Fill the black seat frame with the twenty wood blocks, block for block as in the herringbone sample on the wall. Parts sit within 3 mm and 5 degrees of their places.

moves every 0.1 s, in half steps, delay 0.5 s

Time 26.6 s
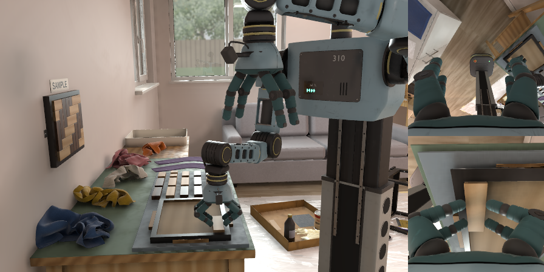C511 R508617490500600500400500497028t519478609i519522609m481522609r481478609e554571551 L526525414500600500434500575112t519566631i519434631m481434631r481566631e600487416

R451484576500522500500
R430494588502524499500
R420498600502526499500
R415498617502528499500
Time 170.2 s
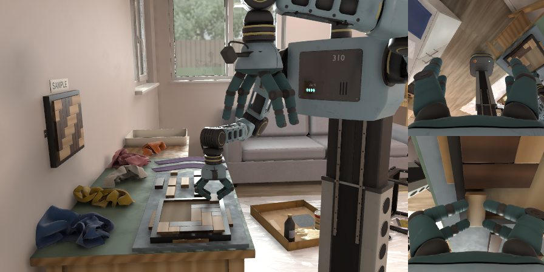C511 R507615535500600500400500496020t519482608i519518608m481518608r481482608e550558599 L526525414500600500434500575112t519566631i519434631m481434631r481566631e600487416

hold
R502498499
hold
hold
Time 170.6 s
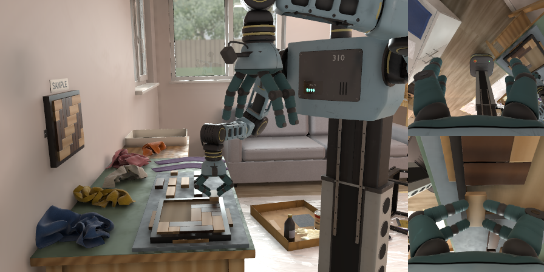C511 R506612535499600500400499497020t519482608i519518608m481518608r481482608e550558599 L525525414500600500434500575112t519566631i519434631m481434631r481566631e600487416

R501500497
R500502496499500498500
R499506492499498498500
R500510494
R500512496
R502512495
R504510494
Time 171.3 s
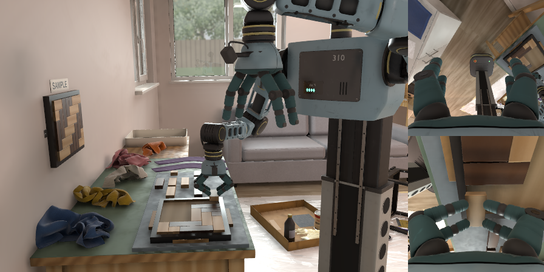C511 R506612535500600500400500497020t519482608i519518608m481518608r481482608e549558599 L526525414500600500434500575112t519566631i519434631m481434631r481566631e600487416

R504510494
R505510496
R506512498
R506512500
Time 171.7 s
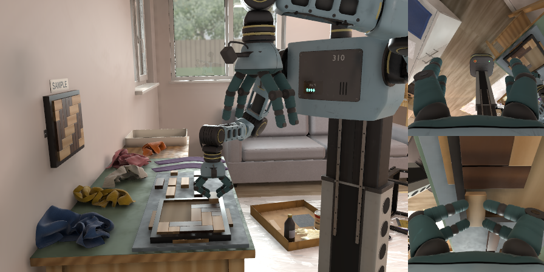C511 R506614534500600500400500496020t519482608i519518608m481518608r481482608e549559598 L525525414500600500434500575112t519566631i519434631m481434631r481566631e600487416

R504512500
R504510500
hold
hold
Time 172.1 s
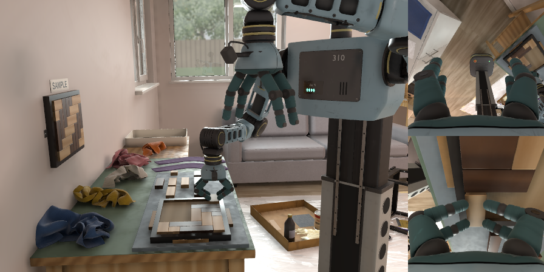C511 R506615533500600500400500496020t519482609i519518608m481518608r481482608e549559597 L526525414500600500434500575112t519566631i519434631m481434631r481566631e600487416

hold
hold
Rt500504498i500493495m500495498r500506497
Rt500501500i500499500m500499500r500501500
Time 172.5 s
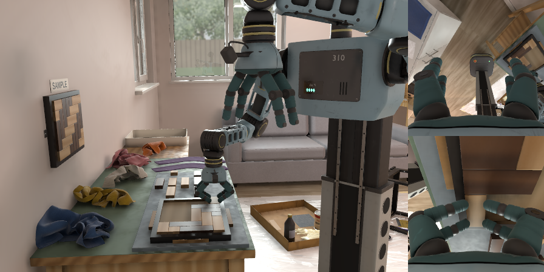C511 R507617533500600500400500496020t519482608i519518608m481518608r481482608e549560597 L526525414500600500434500575112t519566631i519434631m481434631r481566631e600487416

Rt500498500i500502500m500502500r500498500
Rt500496500i500503500m500503500r500496500
Ri500503500m500503500
R500498500t500498500r500498500
hold
Ri500501500m500501500
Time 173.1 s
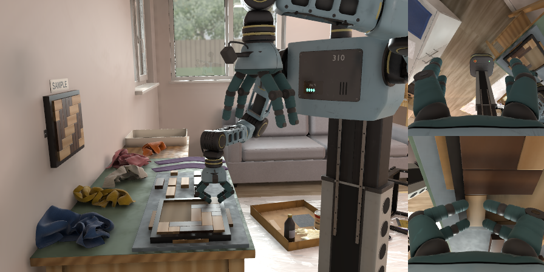C511 R507617533500600500400500496020t519482608i519518608m481518608r481482608e549560597 L525525414500600500434500575112t519566631i519434631m481434631r481566631e600487416

R501492502t500499501i500501501r500499501
R500480504
R492470514m500501501
R480466533
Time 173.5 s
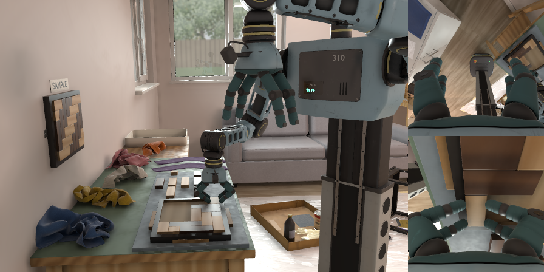C511 R507617533500600500400500496027t519478609i519521608m481521608r481478608e549560597 L526525414500600500434500575112t519566631i519434631m481434631r481566631e600487416

R464470558
R451480586
R446490607502502499500
R447496622
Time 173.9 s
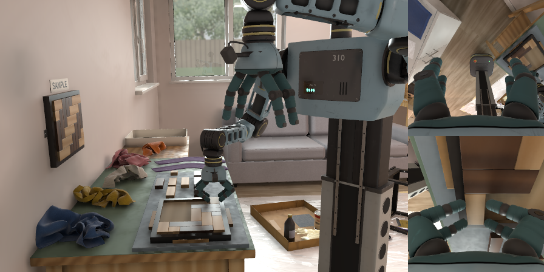C511 R506615534500600500400500496028t519478609i519522609m481522609r481478609e549559598 L526525414500600500434500575112t519566631i519434631m481434631r481566631e600487416

R457500620
R467508608
R480512584
R489512557
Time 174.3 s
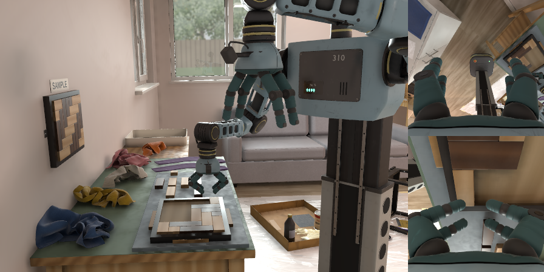C511 R499611545501600499400501496029t519477609i519522609m481522609r481478609e549555604 L526525414500600500434500575112t519566631i519434631m481434631r481566631e600487416

R497508533
R499504515
hold
R503500501
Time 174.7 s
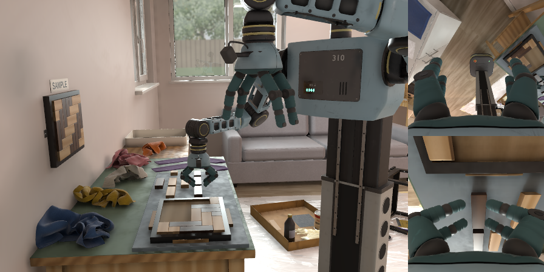C511 R493612563501600500400501497029t519477609i519522609m481522609r481478609e553549610 L525525414500600500434500575112t519566631i519434631m481434631r481566631e600487416

hold
hold
hold
hold
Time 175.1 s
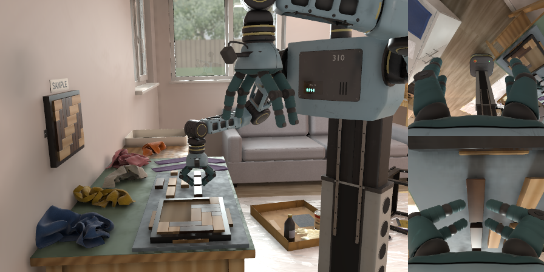C511 R492614567501600500400501497029t519477609i519522609m481522609r481478609e554548611 L525525414500600500434500575112t519566631i519434631m481434631r481566631e600487416

R504508499501500502500
R504518499
R504530499
R502532499
R502528499
R502518499
hold
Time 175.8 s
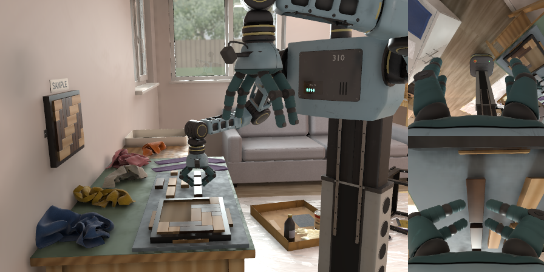C511 R492615567500600501400500497029t519477609i519522609m481522609r481478609e554549611 L525525414500600500434500575112t519566631i519434631m481434631r481566631e600487416

hold
R503500501
hold
hold
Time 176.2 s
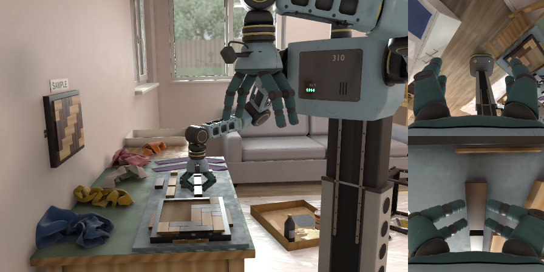C511 R492619567500600501400500497029t519477609i519522609m481522609r481478609e554550610 L525525414500600500434500575112t519566631i519434631m481434631r481566631e600487416

Rt500505500i500495500m500495500r500505500
hold
Rt500505500i500495500m500495500r500505500
Rt500502498i500498498m500498498r500502498
Rt500502498i500496497m500496497r500503498
Rt500502498
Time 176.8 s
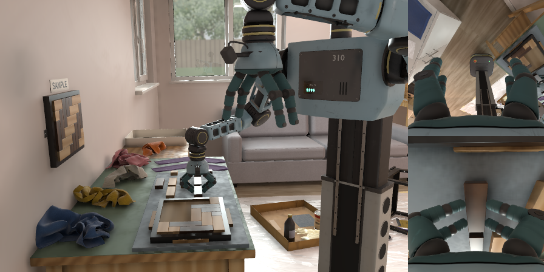C511 R492620567500600501400500497028t519478609i519522609m481522609r481478609e554550610 L525525414500600500434500575112t519566631i519434631m481434631r481566631e600487416

hold
Ri500496499m500496499r500503499
R502498499t500503499m500496498r500504498
Ri500495498m500495498r500505498
Ri500494497
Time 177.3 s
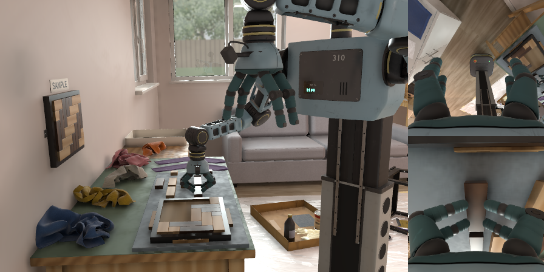C511 R492620567500600501400500497020t519482608i519518608m481518608r481482608e554550610 L525525414500600500434500575112t519566631i519434631m481434631r481566631e600487416

R503496501t500504498m500494497r500506497
R503494501i500493496m500493496r500507496
R503492501t500505497i500492496
R502488499i500492495m500492495r500508495
R502480499
R502470499t500506496i500490494m500491494r500510494
R501460497500498500500
R499456485500490500500t500507496i500489493m500489494r500511493
R495456468500478500500
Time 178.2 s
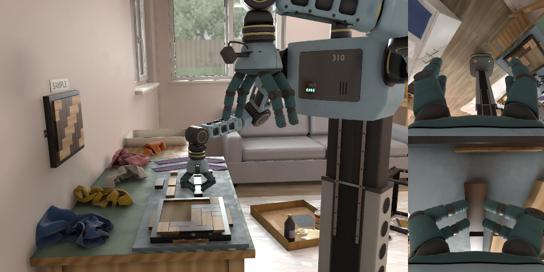C511 R492619567500600501400500497020t519482609i519518609m481518608r481482608e554550610 L525525414500600500434500575112t519566631i519434631m481434631r481566631e600487416

R490464444500464500500
R484476421500450500500
R481486407498440501500
R478494399498434501500
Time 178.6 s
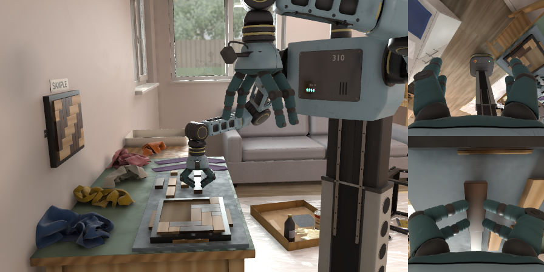C511 R492614566500600501400500496020t519482609i519518609m481518609r481482608e554548611 L525525414500600500434500575112t519566631i519434631m481434631r481566631e600487416

R478496399498434501500
R480496399500434500500
R480496399500432500500
R477496398498432501500
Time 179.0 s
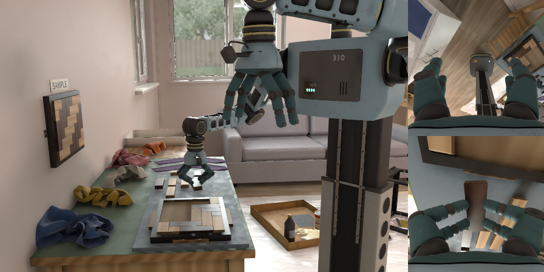C511 R489609556499600501404500472020t519482608i519518609m481518609r481482608e544548609 L525525414500600500434500575112t519566631i519434631m481434631r481566631e600487417

R476496396497432499500
R476496396497432499500
R478496395498432501500
R478496395498432501500
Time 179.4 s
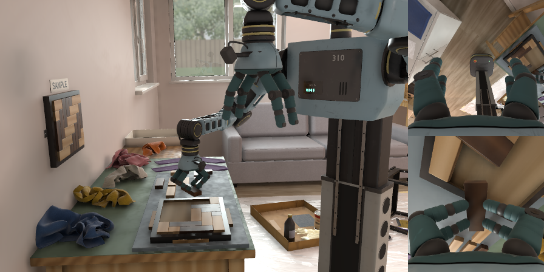C511 R486609539500600501421500439020t519482608i519518609m481518609r481482608e531549601 L525525414500600500434500575112t519566631i519434631m481434631r481566631e600487416

R478496395498434501500
R476496396498434501500
R479500403498438501500
R482508417499444503500
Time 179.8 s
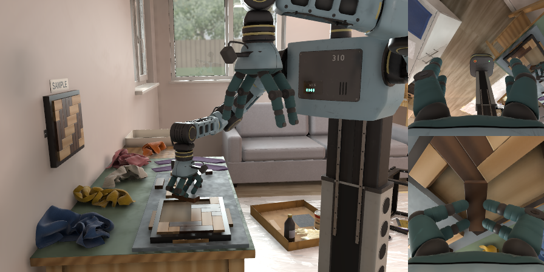C511 R482609523500600500449501414020t519482608i519518609m481518609r481482608e521552588 L525525414500600500434500575112t519566631i519434631m481434631r481566631e600487416

R489512436499458503500
R493512458499472503500
R498506477
R499502492498494501500
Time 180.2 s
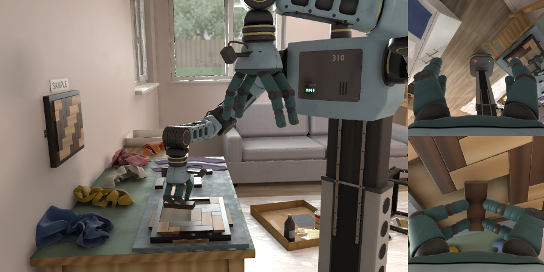C511 R478609506500600500483500401020t519482608i519518609m481518609r481482608e515553573 L525525414500600500434500575112t519566631i519434631m481434631r481566631e601487416

R501500497
hold
hold
hold
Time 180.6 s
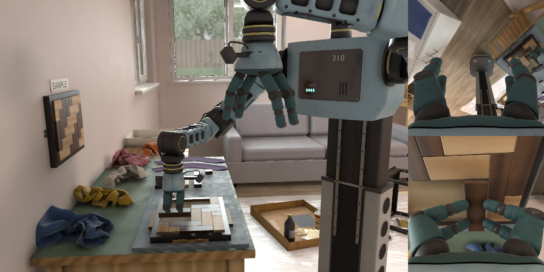C511 R476611498500600500502500400020t519482608i519518609m481518609r481482608e513552565 L525525414500600500434500575112t519566631i519434631m481434631r481566631e601487416

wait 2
R503500501
R503504501500498500500
R503508501
R503510501
R504512500
R506512500
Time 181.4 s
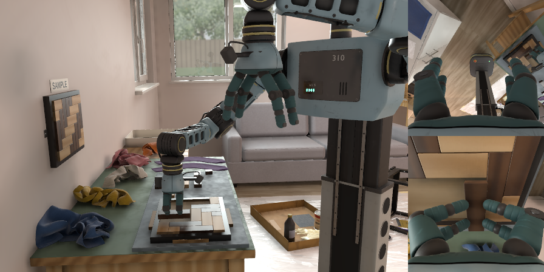C511 R476611497500600499503499400020t519482608i519518609m481518609r481482608e513552565 L525525414500600500434500575112t519566631i519434631m481434631r481566631e601487416

R506512500
R506512498
R504512499
R504510499
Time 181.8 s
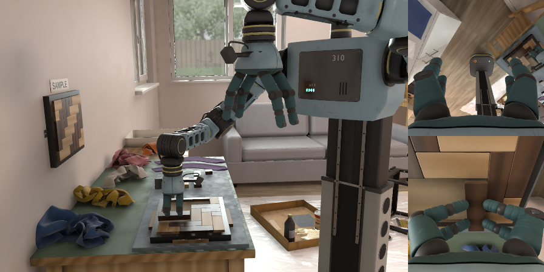C511 R476613497500600500504500400020t519482608i519518609m481518609r481482608e513553565 L525525414500600500434500575112t519566631i519434631m481434631r481566631e601487416

R502508499
hold
hold
hold
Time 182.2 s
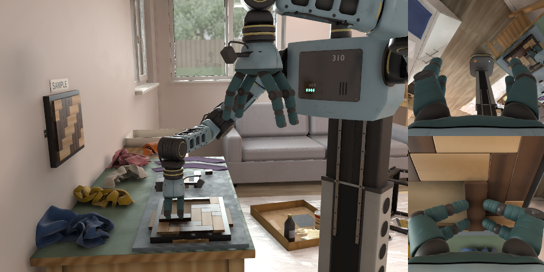C511 R476615497500600500504500400020t519482608i519518609m481518609r481482608e514553564 L525525414500600500434500575112t519566631i519434631m481434631r481566631e601487416

Rt500505497i500491494m500491494r500509494
Rt500502499i500496498m500496498r500504498
Rt500499500i500501500m500501500r500499500
Rt500497500i500503500m500503500r500497500
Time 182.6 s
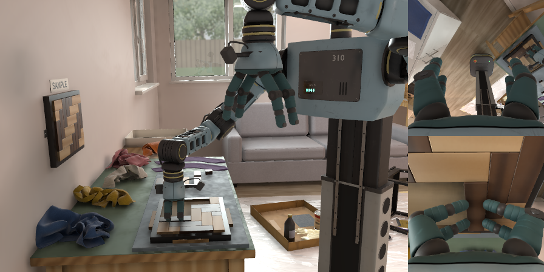C511 R476617497500600500504500400020t519482608i519518609m481518609r481482608e514553564 L525525414500600500434500575112t519566631i519434631m481434631r481566631e601487416

Rt500496500i500504500m500504500r500496500
hold
R503498501
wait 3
R503496501
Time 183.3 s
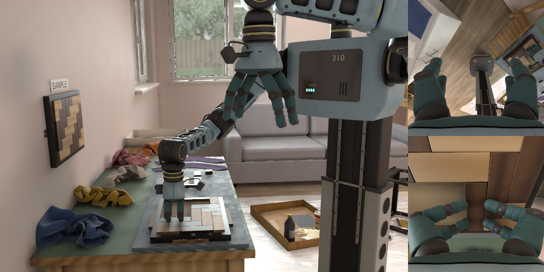C511 R476617497500600500504500400026t519479609i519521609m481521609r481479609e514553564 L525525414500600500434500575112t519566631i519434631m481434631r481566631e601487416

R503492503
R502488506
R502488516
R501494525
R501502525
R502510516
R503510508
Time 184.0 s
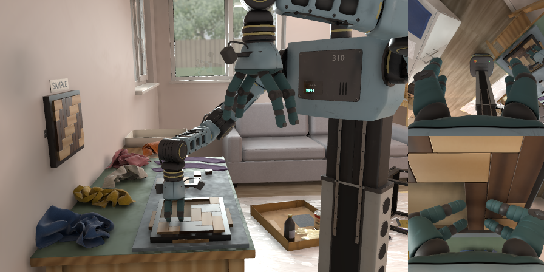C511 R476616497500600500504500400028t519478609i519522609m481522609r481478609e514553564 L525525414500600500434500575112t519566631i519434631m481434631r481566631e601487416

hold
R501490504502502499500
R502476510502506499500m500501500
R497466533501522502500
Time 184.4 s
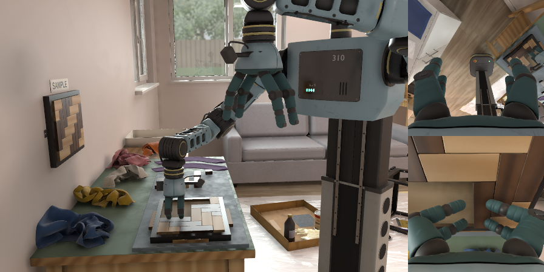C511 R476616500500600499504499400028t519478609i519522609m481522609r481478609e514553567 L526525414500600500434500575112t519566631i519434631m481434631r481566631e601487416

R492466560501540502500
R487474597500566500500
R482482624500584500500
R482490641500598500500
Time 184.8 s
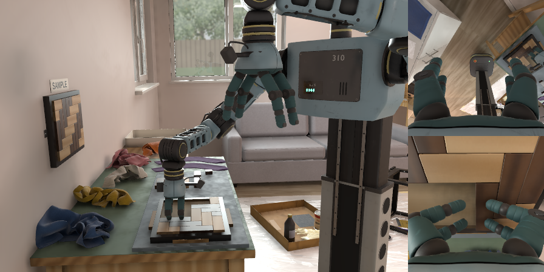C511 R476615501500600500503500400028t519478609i519522609m481522609r481478609e514553568 L525525414500600500434500575112t519566631i519434631m481434631r481566631e601487416

R480496648500602500500
R479498651500604500500
R479498651502604499500
R479498651502604499500e547484570
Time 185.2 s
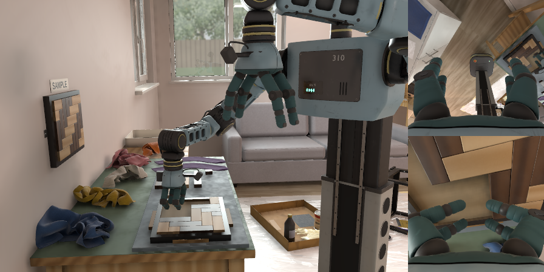C511 R475611511500600500479500402028t519478609i519522609m481523609r481478609e515552575 L526525414500600500434500575112t519566631i519434631m481434631r481566631e601487416

R481502650502602499500
R482510637502592499500
R485516616503578501500
R491516580503556501500
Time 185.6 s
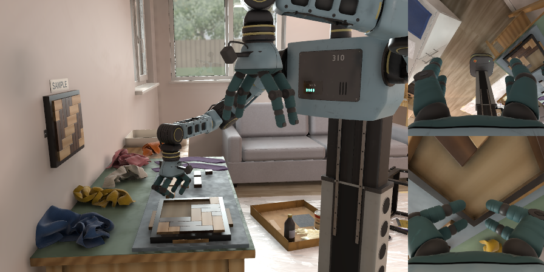C511 R470611537500600499425499434028t519478609i519522609m481523609r481478609e522548595 L525525414500600500434500575112t519566631i519434631m481434631r481566631e600487416

R495512551503536501500
hold
R502502510
hold
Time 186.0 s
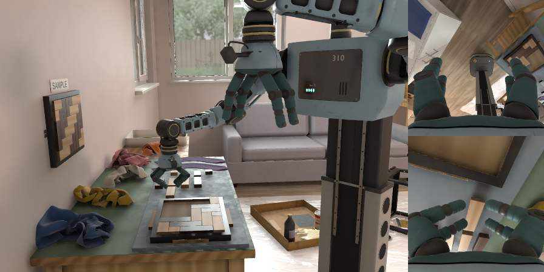C511 R467612560500600499402500481028t519478609i519522609m481523609r481478609e530546603 L525525414500600500434500575112t519566631i519434631m481434631r481566631e600487416

hold
hold
hold
hold
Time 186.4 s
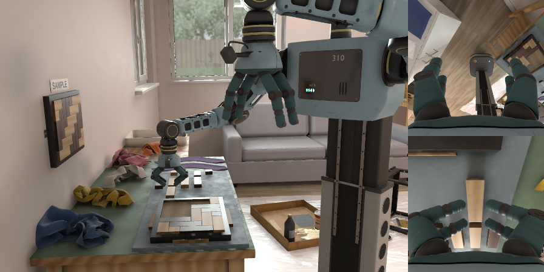C511 R466613566500600500400500496028t519478609i519522609m481523609r481478609e532547604 L525525414500600500434500575112t519566631i519434631m481434631r481566631e600487416

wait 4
R504508499
R506518498499502498500
R506530498
R504532499
R504528499
R504518499
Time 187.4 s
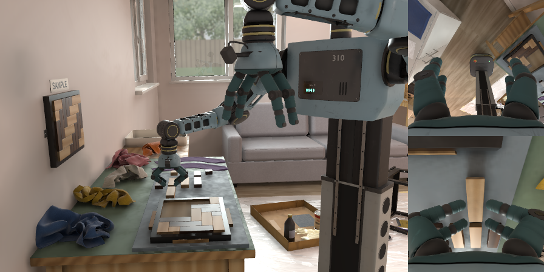C511 R466614566500600500400500496028t519478609i519522609m481523609r481478609e532547604 L525525414500600500434500575112t519566631i519434631m481434631r481566631e600487416

R502510499
hold
hold
hold
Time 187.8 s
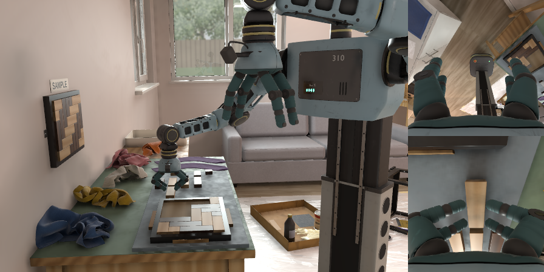C511 R466619566501600500400501497028t519478609i519522609m481523609r481478609e532549603 L525525414500600500434500575112t519566631i519434631m481434631r481566631e600487416

Rt500505500i500495500m500495500r500505500
hold
hold
R504498500t500499500i500499500m500499500r500501500
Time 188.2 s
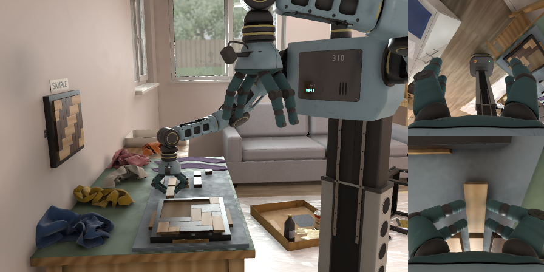C511 R466620566501600500400501497028t519478609i519522609m481523609r481478609e532549602 L525525414500600500434500575112t519566631i519434631m481434631r481566631e600487416

Rt500502499i500496498m500497498r500503498
hold
Rt500503499i500496498m500496498r500504498
Ri500496498
R503498501t500503499i500495498m500495498r500505498
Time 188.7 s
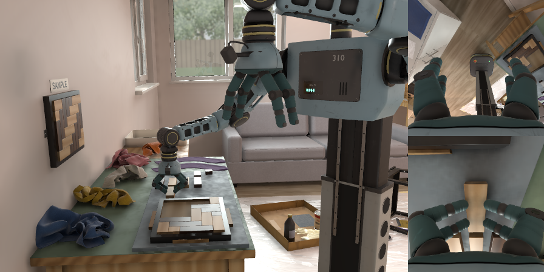C511 R466620566500600500400500497021t519482609i519519609m481519609r481482609e532549602 L526525414500600500434500575112t519566631i519434631m481434631r481566631e600487416

Rt500504498i500494497r500505497
R503496501m500494497r500506497
Ri500493496m500493496r500507496
R504494499
R504492499t500505497i500491495m500492495r500508495
R504490499
R503484501t500506496i500490494m500491494r500509494
R502476499
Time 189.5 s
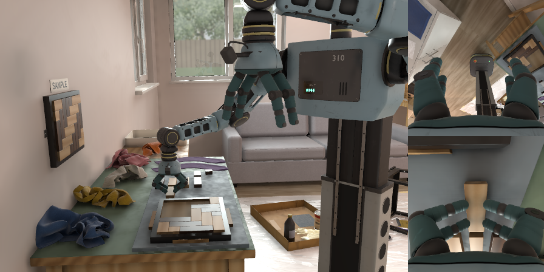C511 R466620566501600500400501497020t519482609i519518609m481518608r481482608e532549602 L525525414500600500434500575112t519566631i519434631m481434631r481566631e600487416

R503466497t500507496i500489493m500489494r500511494
R505458490
R513456472
R518458451
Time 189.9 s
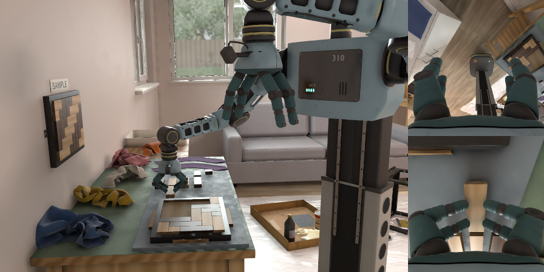C511 R466618566500600500400500497020t519482609i519518609m481518608r481482608e532549603 L525525414500600500434500575112t519566631i519434631m481434631r481566631e600487416

R527470422
R534480400
R539490386
R542496382
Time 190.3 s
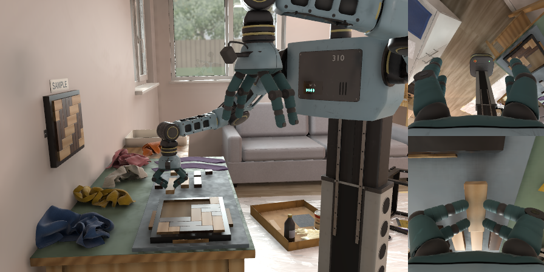C511 R467613564500600500400500497020t519482609i519518609m481518609r481482609e532547604 L525525414500600500434500575112t519566631i519434631m481434631r481566631e600487416

R543498380
R543498380
R542498378
R541498380
